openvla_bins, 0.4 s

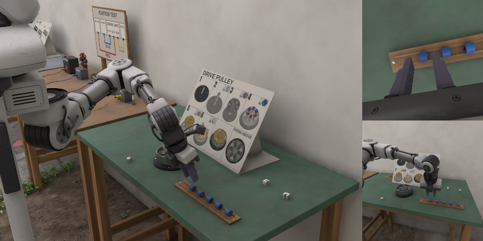R 30 169 1233, 33 77 55, 59 28 -76, 29. Base. Camera 676, -4 -93 -37

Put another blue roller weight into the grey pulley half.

128 132 130 128 128 128 68 128 128 128
